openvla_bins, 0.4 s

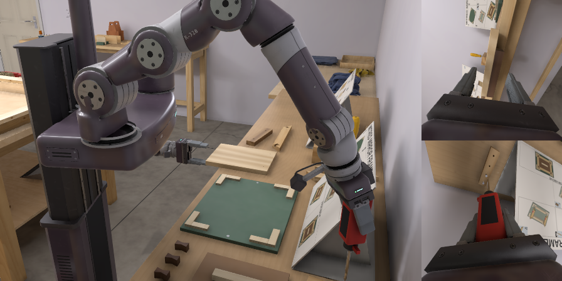R 299 157 759, 40 82 42, -15 -39 91, 46. L -23 56 1542, 93 13 -35, 2 92 40, 66. Base. Camera 659, 0 -92 -39

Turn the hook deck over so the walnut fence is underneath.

126 132 128 128 128 128 98 128 128 129 128 128 128 178 128 128 128
